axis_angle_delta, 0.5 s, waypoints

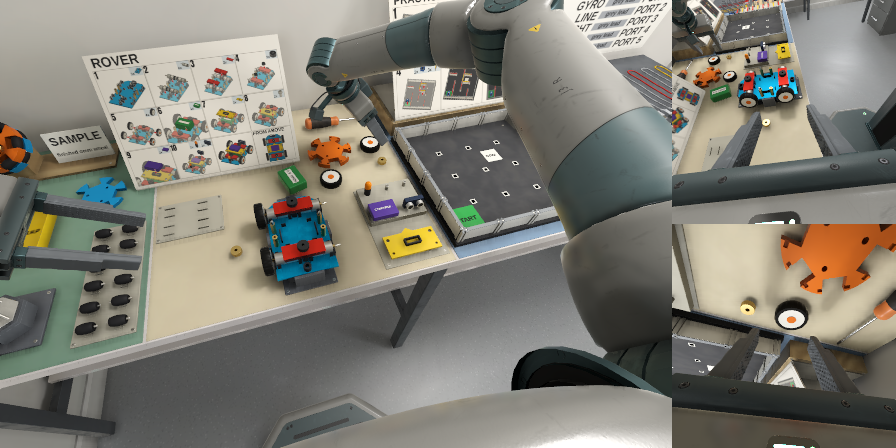R 777 -310 62, 16 -53 -84, 97 22 4, 76. L 463 201 194, 0 -82 -57, -100 0 0, 70. Base. Camera 127 -18 587, 57 -17 -80, -27 -96 0

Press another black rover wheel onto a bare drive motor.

right position: 1.2 -0.1 -0.6; rotation: -0.39 0.31 0.87 6.1
left position: -0.1 0.1 0.1; rotation: 0.27 0.93 -0.27 0.1
base: 0.0 0.0 0.0
